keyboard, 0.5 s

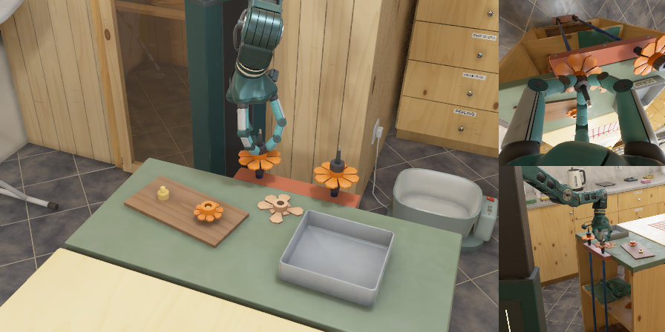R 24 620 972, 15 96 -25, 49 -29 -82, 21, tips 0 -18 151, 16 9 152, -16 9 152. Base. Camera 1576, 0 57 82, 100 -1 0

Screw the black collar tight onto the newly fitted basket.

> d2 e59 x15
